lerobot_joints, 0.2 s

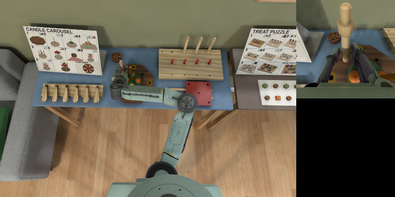R joints 26 99 -95 110 41 -80 -88, 838 227 99, 82 0 -58, 0 -100 0, 34. Torso joints 572. Base. Camera 251 56 1236, 33 1 -94, 2 -100 0
{"j1.pos": 26.0, "j2.pos": 98.8, "j3.pos": -94.6, "j4.pos": 110.1, "j5.pos": 41.4, "j6.pos": -80.4, "j7.pos": -87.5, "grip.pos": 28, "t1.pos": 571.7, "forward.pos": 0.0, "left.pos": 0.0, "turn_left.pos": 0.0}

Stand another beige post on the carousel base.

{"j1.pos": 26.5, "j2.pos": 99.8, "j3.pos": -93.1, "j4.pos": 112.8, "j5.pos": 42.6, "j6.pos": -82.6, "j7.pos": -86.8, "grip.pos": 28, "t1.pos": 571.8, "forward.pos": 0.0, "left.pos": 0.0, "turn_left.pos": 0.0}
